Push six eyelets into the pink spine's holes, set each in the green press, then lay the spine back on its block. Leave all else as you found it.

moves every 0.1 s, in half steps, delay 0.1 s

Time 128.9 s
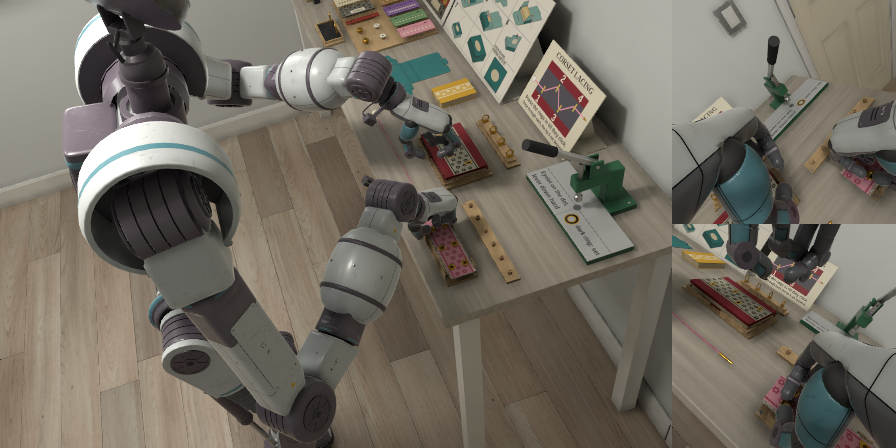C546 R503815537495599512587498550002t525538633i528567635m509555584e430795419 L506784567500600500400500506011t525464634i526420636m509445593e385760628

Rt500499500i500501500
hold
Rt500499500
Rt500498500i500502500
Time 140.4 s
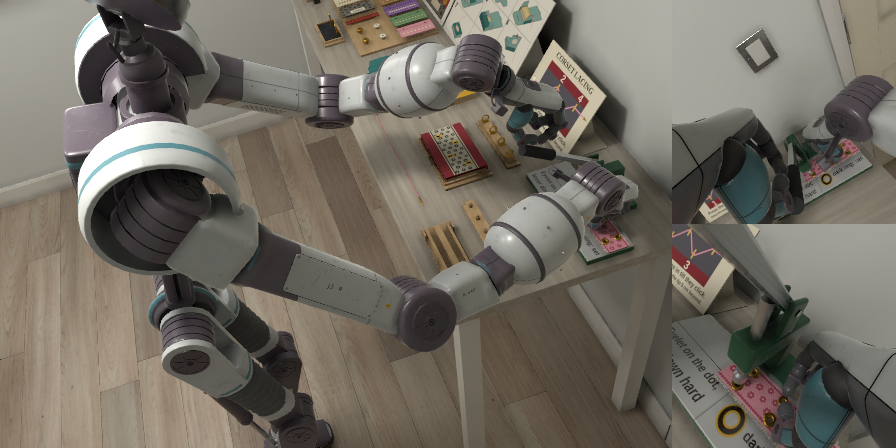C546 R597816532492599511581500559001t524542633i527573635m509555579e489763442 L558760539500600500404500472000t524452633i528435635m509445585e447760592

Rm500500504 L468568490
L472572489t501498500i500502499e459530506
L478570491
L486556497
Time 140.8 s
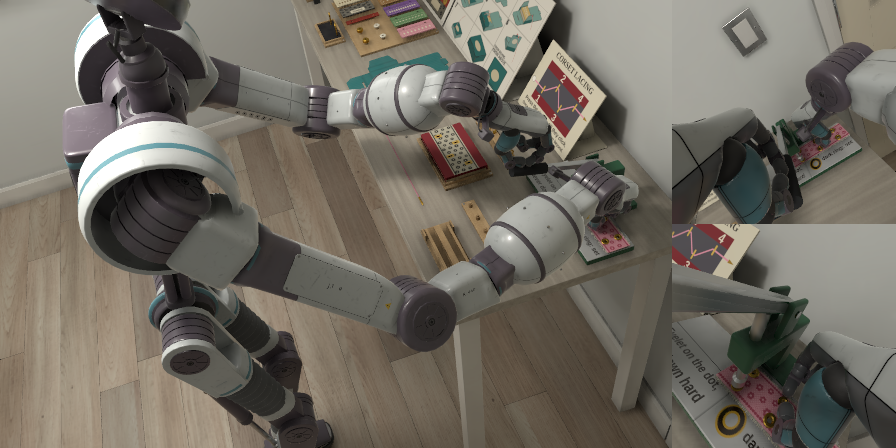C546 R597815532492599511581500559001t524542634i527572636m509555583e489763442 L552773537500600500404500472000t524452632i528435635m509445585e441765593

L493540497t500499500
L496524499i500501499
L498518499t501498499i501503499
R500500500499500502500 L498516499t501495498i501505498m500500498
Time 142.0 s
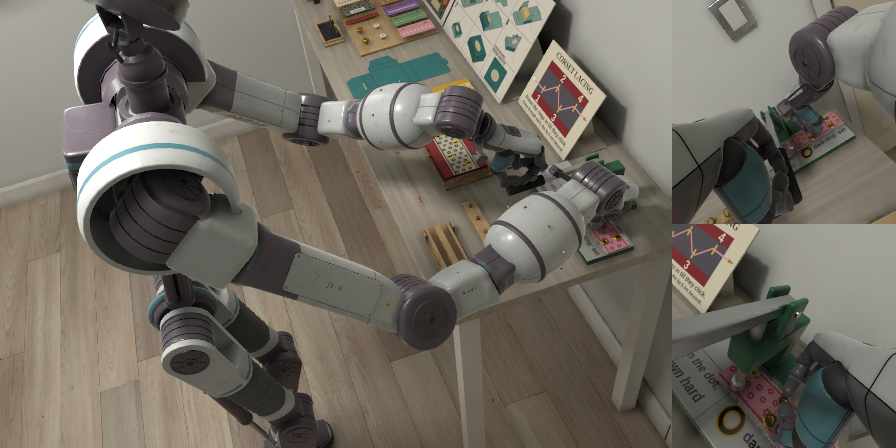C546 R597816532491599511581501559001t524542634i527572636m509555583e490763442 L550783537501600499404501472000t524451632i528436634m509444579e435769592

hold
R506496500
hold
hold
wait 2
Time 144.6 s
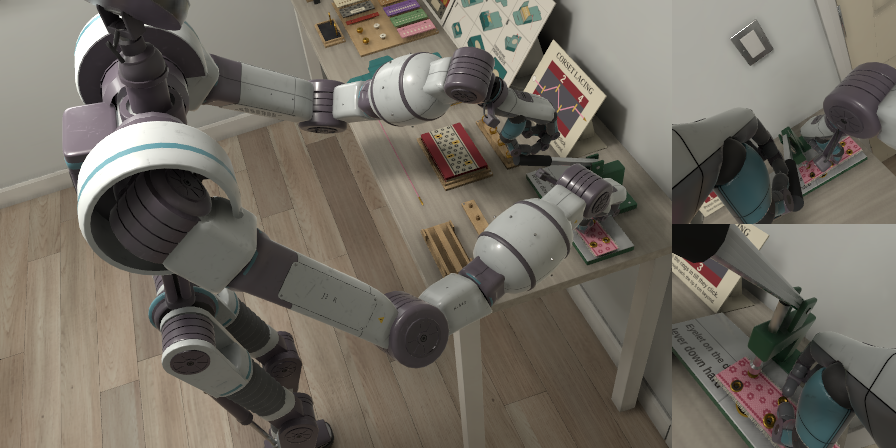C546 R590815530491599511581501559001t524542634i527572636m509554584e485768437 L556764539500600500404500472000t524451633i528435635m509444579e446761592

Lm500501505
Lt501499500
R498504499 L498504499t501499500m500500502
R496506500 L498506499i501501500
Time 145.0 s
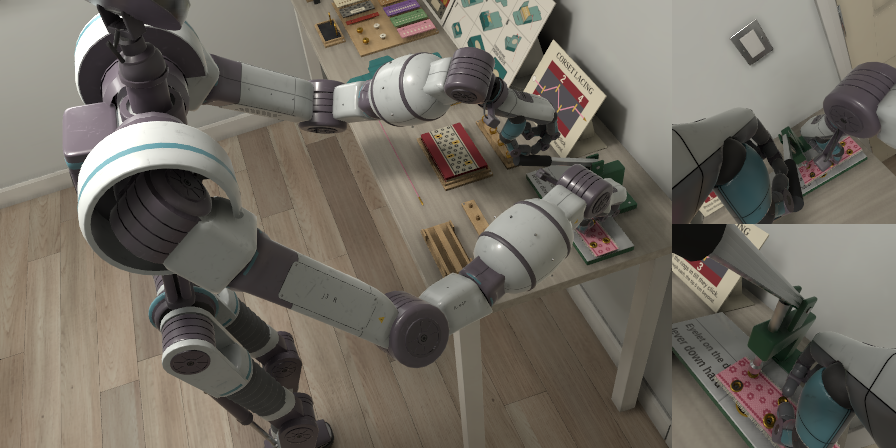C546 R590815530491599511581501559001t524542634i527572636m509554584e485768437 L556764539500600500404500472000t524452633i528435635m509445584e446761592

Lm500500501
Lm500500501
Li500501499
hold
L496510499
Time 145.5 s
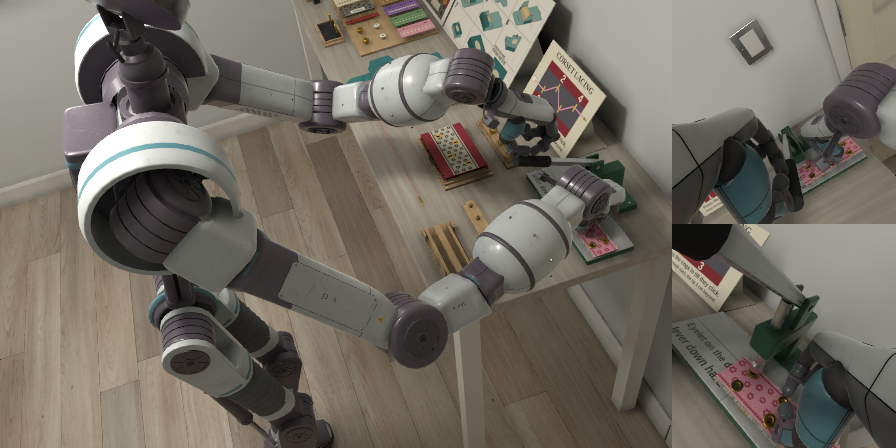C546 R590815530491599511581501559001t524542634i527572636m509554584e485768437 L556764539500600500404500472000t524452633i528435635m509445585e446761592

R500502500500502500500 L489528496
R498502499500504500500 L481550493
R498502499 L478568491
L477572493t501498499i500502499e464526505
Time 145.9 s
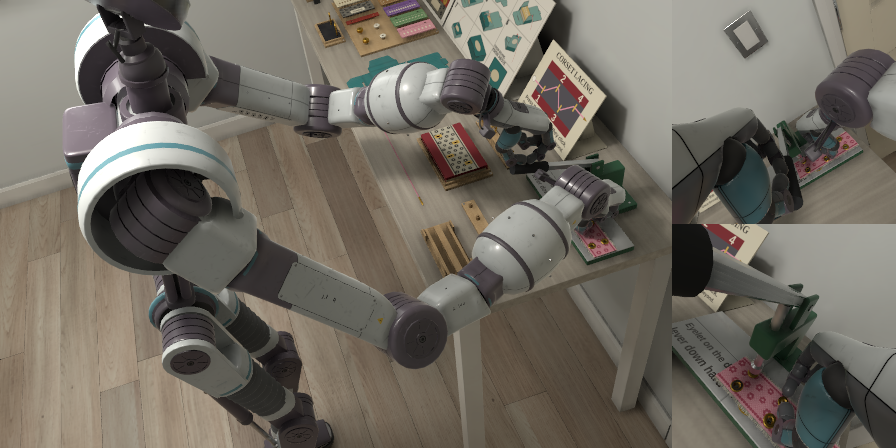C546 R590816530491599511582501558001t524542634i527572636m509554584e484768437 L552773537500600500404500472000t524452632i528435635m509445585e440765592

L484560496t501496498i501504498m500500499
L493544497t500498499i500502499m500500496
L497532497t500499500i500501500m500500497
R503502499 L498524499t501497499i500503499m500500499
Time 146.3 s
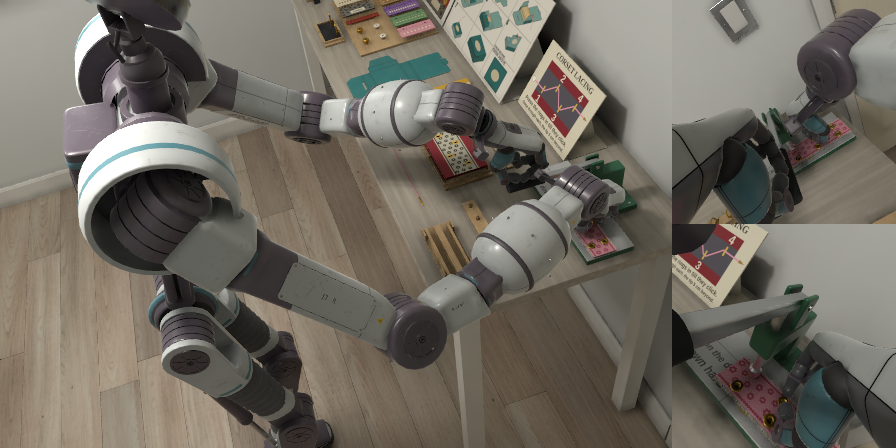C546 R590815530491599511582501558001t524542634i527572636m509554584e484768437 L550783537500600500404500472000t524451632i528435635m509445582e436768593

L500520500t501495498i500505498m500500499
R502500501 L498526499m500499498
R504502501 L498532499t501495499
L497536501m500499498
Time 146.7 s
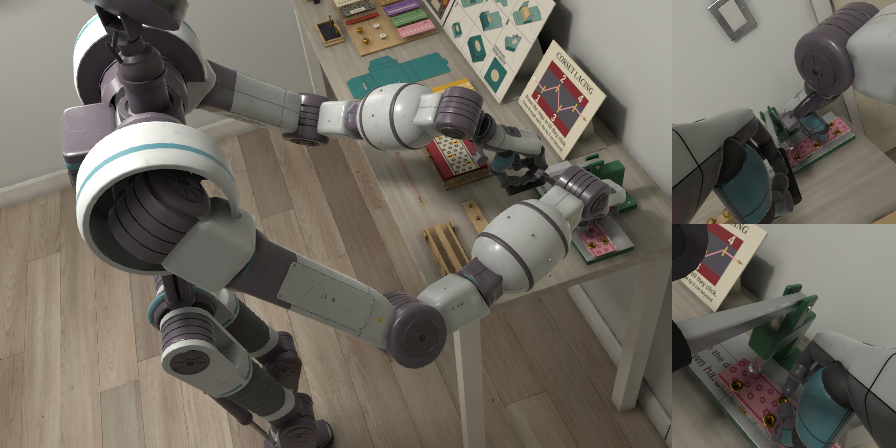C546 R590815530491599511582501558001t524542634i527572636m509554584e485768437 L550783537502600499404501472000t523451631i528436633m509444580e435769592

L497538501
Rt500502499i500498499 L497530501
R502500501t500501500i500499500 L499512502
Rt500499500i500501500 L503486503
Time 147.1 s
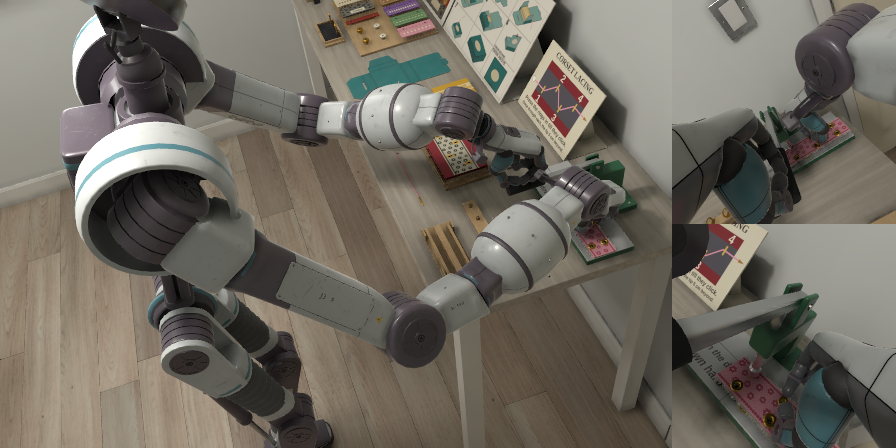C546 R590816530491599511582501558001t524542634i527572636m509554584e484768437 L550783537501600499404501472000t523451631i528436633m509444579e435769592

R502500501 L509450504
Rt500498500i500502500 L521412508m500500499e545462504
L534396511i501504498e559448503
R500500500t500496500i499505500m500500502 L539406517m500501500e556448500
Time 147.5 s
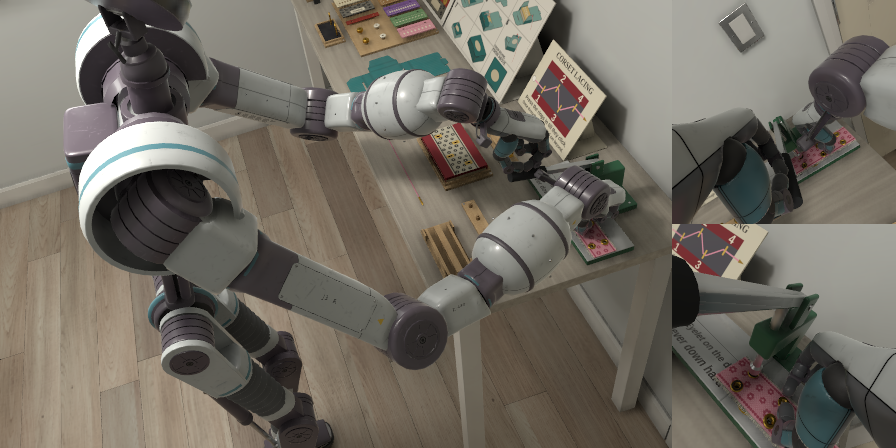C546 R590815530491599511582501558003t524541633i527574636m509554584e484768437 L554768538501600500404501472000t523451633i528436635m509444578e443763593

R498498499t500497500m500500505 L530422528t501500499i500498499m500501504
R500494496502502501500m500500507 L513442545t501507500i499490500m500502509
R501490487502506501500m500500506 L486472572t501511502i498487501m500500508
R502488471500512500500 L470502589t500510501i498489501m500500508
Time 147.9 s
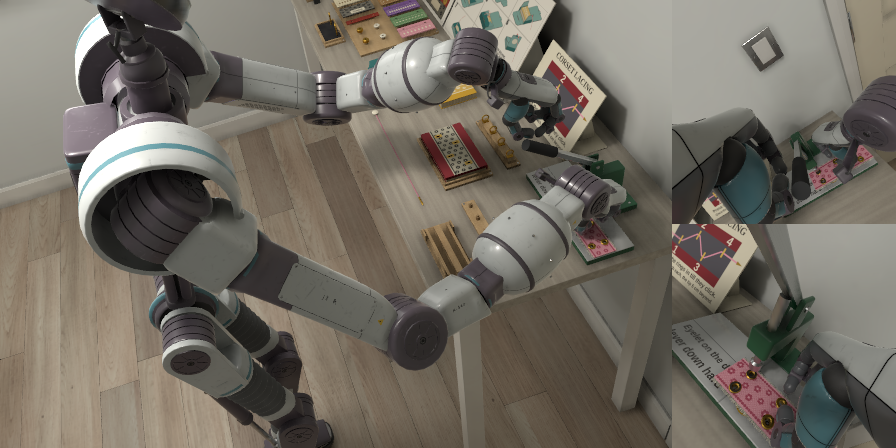C546 R590814528491599512583501556008t524538633i526578636m509554591e484768436 L557756547500600500404500472000t524457633i527427635m509446586e447756597

R504492446500522500500m499500502 L477528583498504499500t500505500m500500507
R508496424502530501500t500501500 L497546563496510500500
R509502414504532501500m500500501 L523570536494514500500
R510506412504532501500 L542588518494518500500
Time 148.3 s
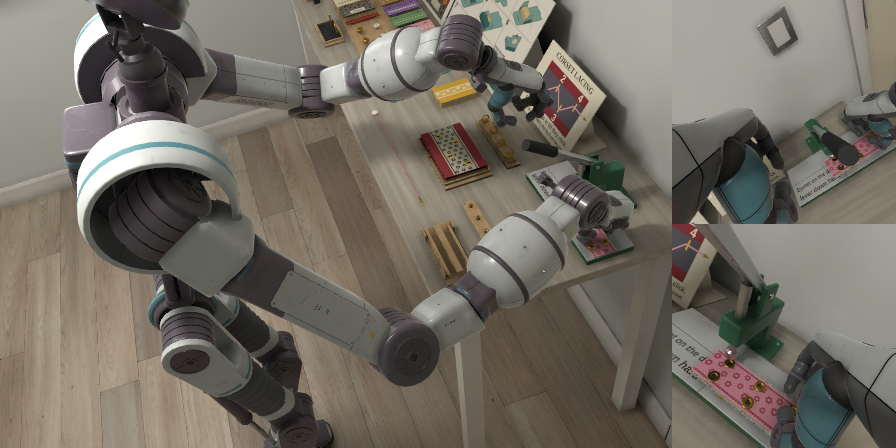C546 R592812514494599515592500539008t524538633i526578636m508554593e479772428 L556764562500600497402500478007t524462633i526422635m509446593e437759605

R508514422502530501500 L552598509492520499500
R506518438500524500500 L551598511490520498500e494510493
R500520477500514500500 L551600511491520496500
R494522511 L551598511491522496500
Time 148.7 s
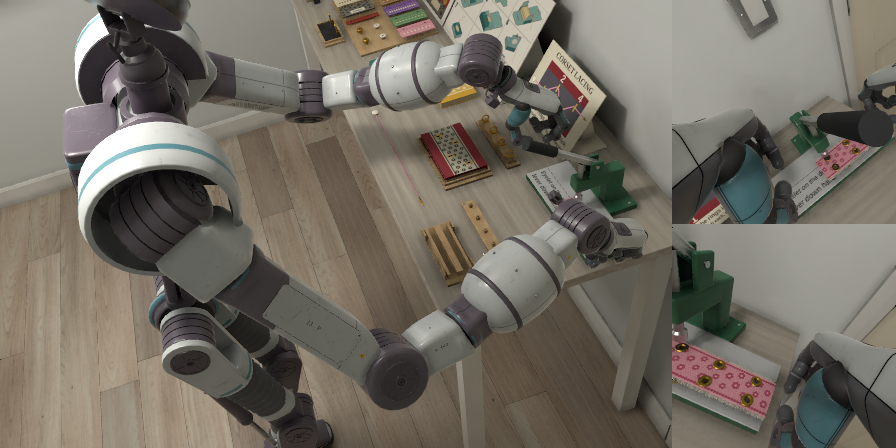C546 R593815502496598517597500523007t524538633i526578636m509554593e474775422 L567784563499600491400499493007t524462633i526421635m509446593e436761603

R492516527 L551600507493520497500
R494506528 L548598503493516497500
R492502531 L542594490494510498500
R489502534 L534582483497504497500
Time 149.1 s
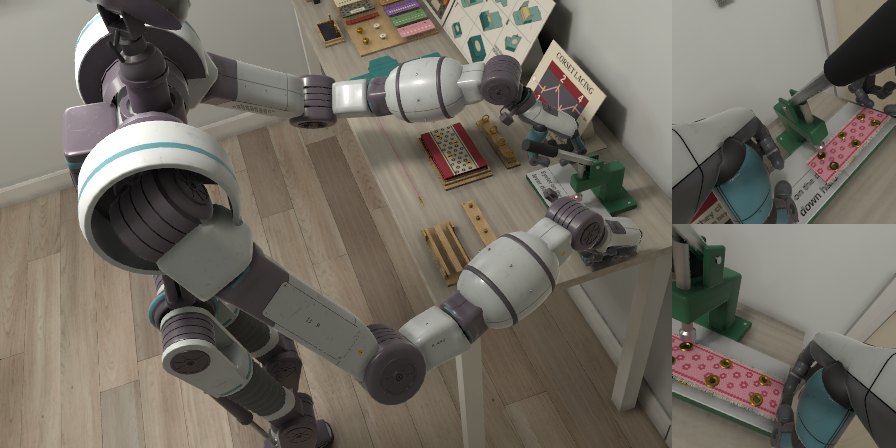C546 R592817508496598517597500522007t524538633i526578636m509554593e474776426 L577804564498599486400499505007t524462633i526421635m509446593e440762598

R488502538 L524560481
R488500538 L516540487501500498500
R490500539 L507518492
R489502534 L501508498
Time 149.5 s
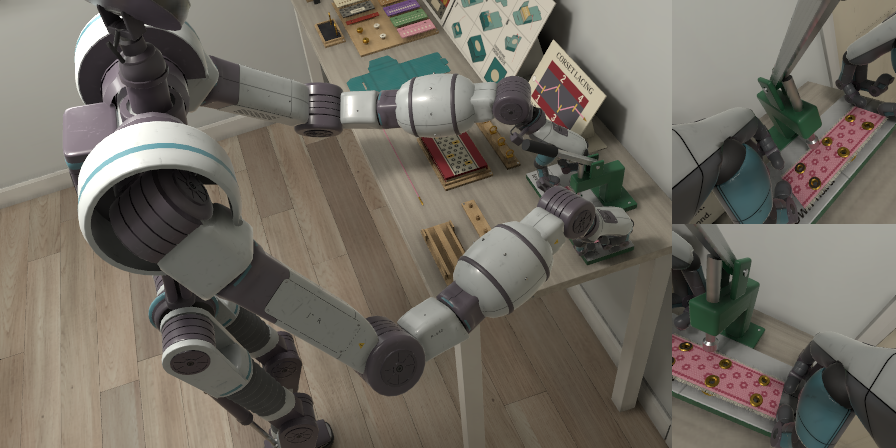C546 R589817515496598517597500522007t524538633i526578636m509554593e473777430 L580813561499599485400499506007t524462633i526421635m509446593e442763593

R492502527e502498511
R494500517
R499498504 L501500498
R501498492
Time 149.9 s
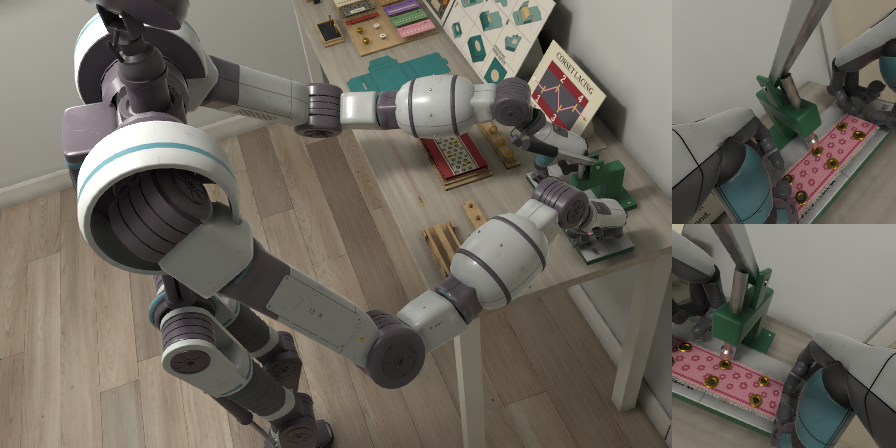C546 R588817520496598517597500523007t524538633i526578636m509554593e474777433 L580814561499599486400500506007t524462633i526421635m509446593e442763592

R504492484
R506488485
hold
hold
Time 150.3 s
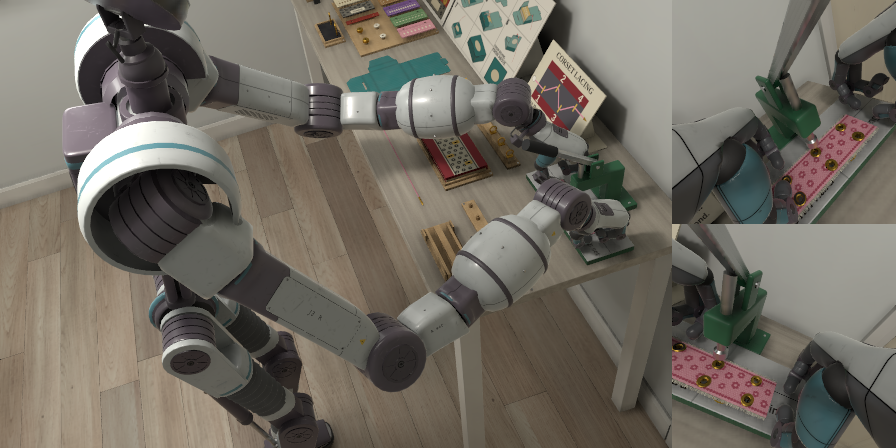C546 R589815517496598517597500523007t524538633i526578636m509554593e474776432 L580814561499599486400500506007t524462633i526421635m509446593e442763592

hold
hold
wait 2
R500500500 L500498500
R500498500
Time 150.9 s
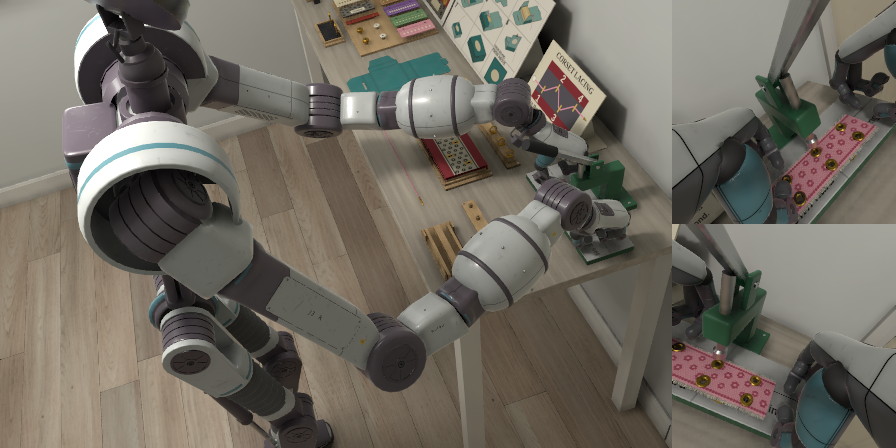C546 R589815517496598517597500523007t524538633i526578636m509554593e474776432 L580814561499599486400500506007t524462633i526421635m509446593e442763592

hold
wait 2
L500502500
L502506501
L502510501
